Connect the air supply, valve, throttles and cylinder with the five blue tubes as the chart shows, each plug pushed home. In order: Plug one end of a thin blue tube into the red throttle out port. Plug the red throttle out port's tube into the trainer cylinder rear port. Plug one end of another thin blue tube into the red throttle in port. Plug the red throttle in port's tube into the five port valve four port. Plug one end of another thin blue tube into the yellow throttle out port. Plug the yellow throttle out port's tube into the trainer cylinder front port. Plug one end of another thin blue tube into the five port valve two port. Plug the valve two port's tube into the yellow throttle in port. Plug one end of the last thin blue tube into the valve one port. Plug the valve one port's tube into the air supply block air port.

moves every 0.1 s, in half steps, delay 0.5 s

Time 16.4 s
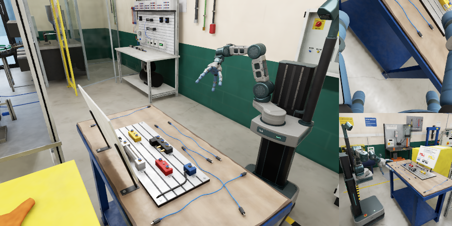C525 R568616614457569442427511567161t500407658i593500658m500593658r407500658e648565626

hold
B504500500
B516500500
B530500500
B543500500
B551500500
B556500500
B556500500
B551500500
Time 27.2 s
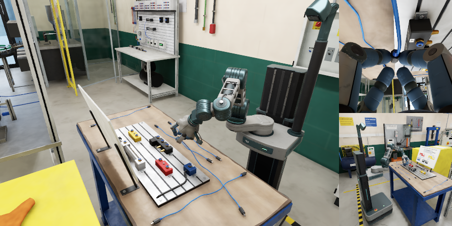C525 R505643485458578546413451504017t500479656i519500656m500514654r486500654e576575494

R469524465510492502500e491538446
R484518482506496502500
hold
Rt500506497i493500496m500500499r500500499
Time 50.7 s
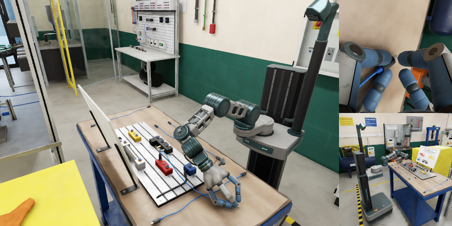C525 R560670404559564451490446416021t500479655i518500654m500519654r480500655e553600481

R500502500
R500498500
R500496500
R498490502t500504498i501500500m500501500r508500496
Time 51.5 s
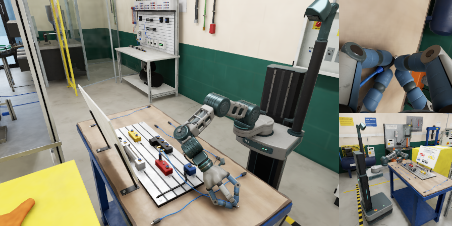C525 R560670404559564451490446416014t500479655i511500651m500512651r481500655e553600481

R423430546504526506500
R407436554504532506500
R394448561504538506500
R388460565504542504500
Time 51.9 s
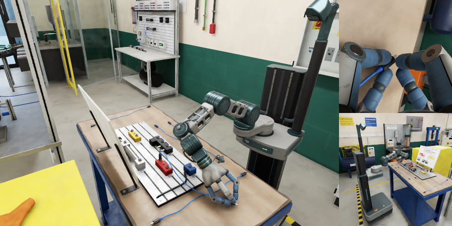C525 R557665406557565450488447416020t500478656i515500654m500517654r480500656e554595484

R384472567502544502500
R382482567502544502500
R382488567502544502500
R384494565502546502500
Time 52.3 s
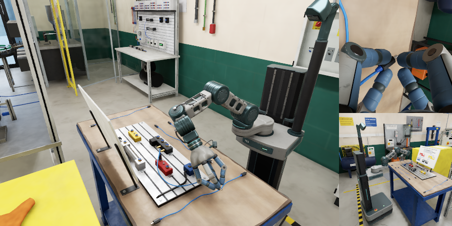C525 R539651416542569441473448419021t500478656i516500654m500518654r480500656e553586497

R382498567500548502500
R384500567500550502500t500504499i499500500m500499500r504499499
R384506567500552500500t500505498i497500499m500497499r506499498
R388510561498552500500i495500498m500496498r508500496
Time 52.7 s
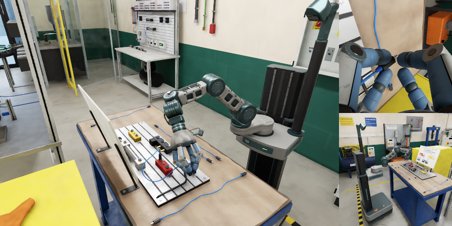C525 R513645430520571433449449431021t500478656i516500654m500518654r480500656e551584509

R401516555498548500500t500506498i494500498m500494498r510500496
R417518548498544500500t500507497i494500498m500494498r512500495
R437520534500538498500t500508496i494500497m500494497r513500494
R453520527500528498500t500509496m500495498
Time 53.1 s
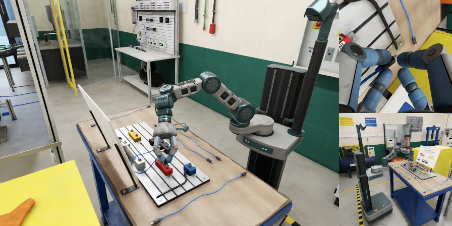C525 R487645444495571430428449453020t500479656i516500654m500517654r480500656e548584516

R474516513500514500500
R490506504500504500500
hold
hold
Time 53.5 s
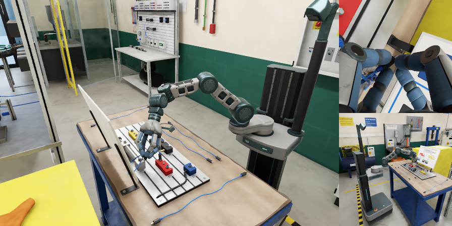C525 R466649456471571436415450483014t500479656i510500652m500512653r482500655e547585518

hold
R502504500500500502500
R504506500498500504500t500507497i499500500m500499499r508500496
R502508500t500505499i502500502m500502501r506500498
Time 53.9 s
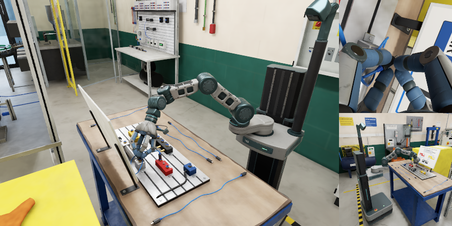C525 R462651458468571438414451489014t500479656i510500652m500511653r482500655e546586518

R502508500498498502500t500504499i504500502m500504502r504500499
R500508502496500504500t500503499i505500502m500505502r502500499
R500508502494500504500t500503499m500503502r503500499
R500512502492500504500i503500501m500503501r503500499
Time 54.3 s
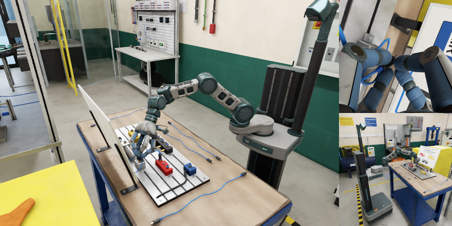C525 R463651458467570437414450489014t500479656i510500652m500512653r482500655e547585518

R500516502490500504500t500502499i502500501m500502501r503500499
R502520502490500504500r502500499
R502522500492500504500t500501500m500501501
Ri501500501
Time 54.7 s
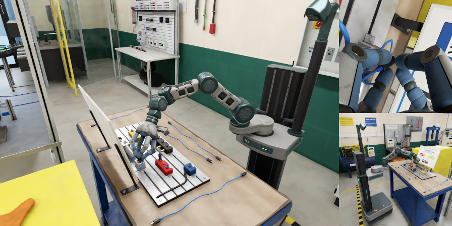C525 R463652458465568436416447490018t500479657i514500654m500516654r481500656e547585519

hold
Rm500501500r503500499
hold
Ri499500499m500499499r505500498
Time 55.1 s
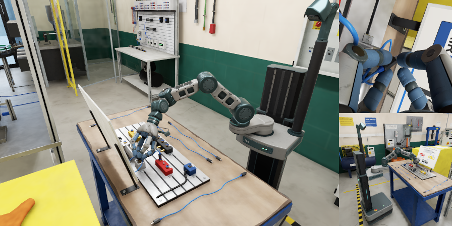C525 R463653458463562431418444494018t500481656i516500655m500518655r480500657e547585521

R498508500t500501500i496500499m500496499r507500498
R500500500i496500499m500496499
R500498500t500501500i499500500m500499500r505500498
Rt500499500i505500501m500504501r501500499
R500504498t500497501i508500502m500507502r499500500
R500508498t500498501i500500502m500500502
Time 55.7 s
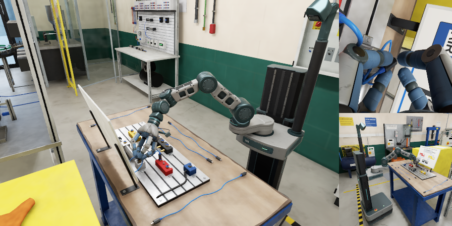C525 R463653458463561430418443494018t500481656i517500656m500518656r479500657e547585521

R500508500i498500502
R500508500m500497501
Rt500501500i499500499m500499499r502500499
Rt500504499i495500497m500495498r507500498
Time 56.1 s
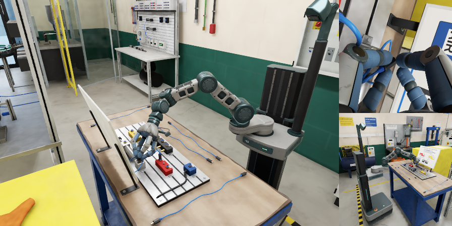C525 R463652459463561430418444494019t500480657i517500656m500518656r479500657e547585521

Rt500505498i493500496m500494496r509500497
Rm500494497
R498504500t500506497i493500496m500493496r512500495
R500488498508498506500t500515492i479500486m500479487r527500484
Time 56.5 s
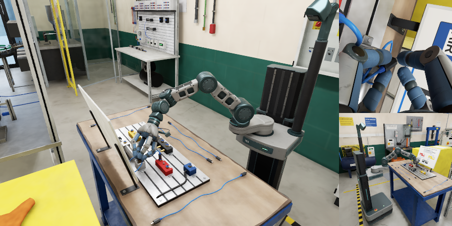C525 R463653458463561430418443494019t500479657i516500658m500517657r478500657e547585521

R502468498516494516500t500526482i465500470m500464470r542500467
R504458496521486525500t500531478i461500464m500461464r548500458
R502462498529480529500t500526483i468500473m500467473r542500467
R500468498535476533500t500520488i475500480m500474480r536500474
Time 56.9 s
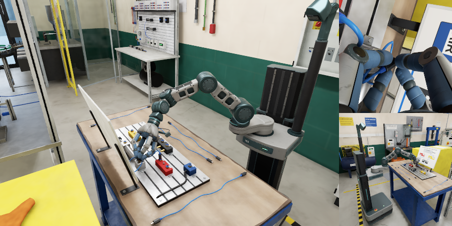C525 R463653459463561430418443494011t500483656i511500655m500512654r480500657e547585521

R504470496539472537500t500518490i477500483m500476482r534500477
R504474496541470535500t500522487i472500478m500471478r539500472
R504480496541468533500t500525484i468500473m500467473r543500467
R502484496543466533500t500528481i465500467m500464467r546500461
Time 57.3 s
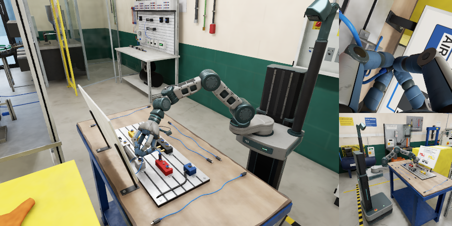C525 R463647458459564435427435481006t500484654i507500652m500509653r480500657e552580518

R504484498543466531500t500531478i462500462m500461462r550500455
R504486496543466529500
R504490496543464527500
R504494496545464525500t500530478
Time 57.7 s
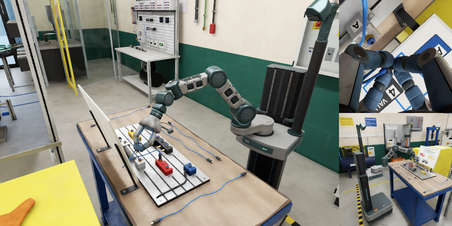C525 R464641458454570445453429448006t500484654i507500653m500509653r480500657e558576513

R504496496545464523500
R506496494545464521500
R504498496545462521500
R504502496546462519500
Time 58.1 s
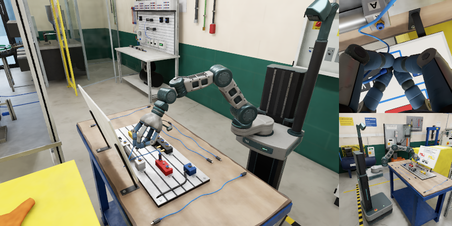C525 R464638458450575457490446417005t500485654i507500652m500509653r480500657e562573509

R504504494548462517500
R504508492548462515500
R504508492548462515500
R504514494546466511500
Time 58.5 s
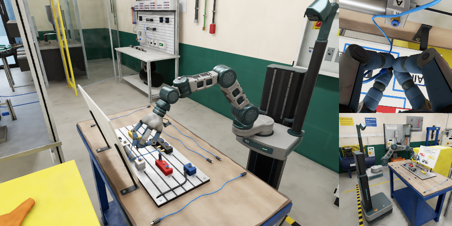C525 R465638457448579468517473405005t500485654i507500652m500509653r480500657e565573504

R504516492544470509500
R502520492538480505500
R502524492532488503500
R500516496520494503500t500528480i464500465m500462464r548500457
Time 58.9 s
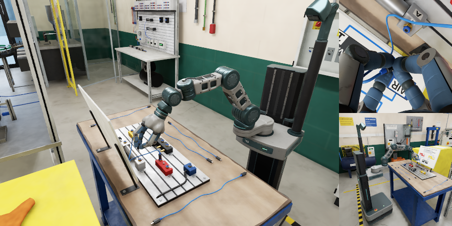C525 R466639456445581480546509411005t500485654i507500652m500509653r480500657e567574498

R500506498t500525483i467500470m500466469r545500463
Rt500521487i473500478m500471477r539500471
Rt500520488m500472478r539500472
R500502502
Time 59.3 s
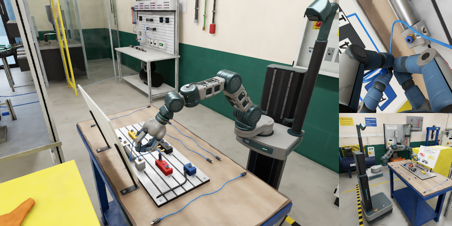C525 R467643455444582495561538430005t500485654i507500652m500509653r480500657e566578490

R498510516498500504500t500517490i478500483m500477483r534501477
R495522532496500508500t500512494i484500490m500483489r527501484
R495526528496500506500
R500524510r528501484
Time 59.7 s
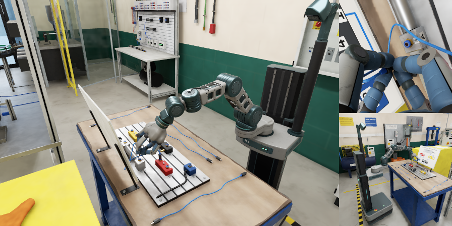C525 R467644455443582498561541432006t500485654i507500652m500509653r480500657e566578489

R502520498
R500514500
R500512500
R500512500
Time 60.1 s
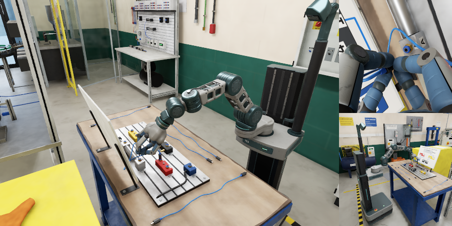C525 R466647459440580496560541431007t500484655i508500653m500510653r480500657e567576492

R500512500
R500516500
Rt500517490i478500484m500477484r533500479
R500512500t500520488i474500480m500473480r538500474
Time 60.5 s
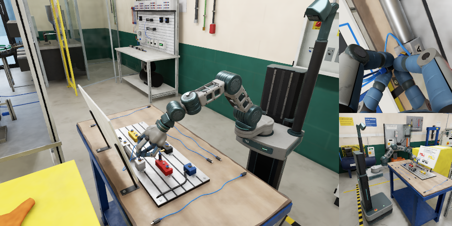C525 R466651460440580496560541431007t500484655i508500653m500510653r479500657e566577492

Rt500523485i470500474m500469474r542500468
Rt500526482i466500469m500465469r546500463
R502510500t500530478i462500462m500460461r550500454
R502516500500500502500
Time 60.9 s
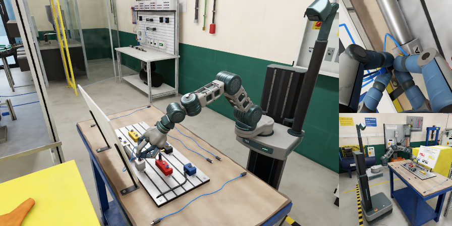C525 R466653460439579496559541431007t500484655i508500653m500510653r479500657e566577491

R504524500500500506500
R506532500
R506536500
R504536500
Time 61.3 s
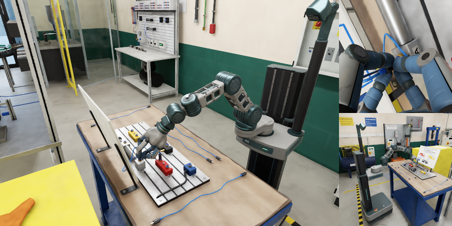C525 R466653460439579496559542431005t500485654i507500652m500509653r480500657e566577491

hold
hold
R502522500
R502514500t500527481i463500464m500461463r550500455
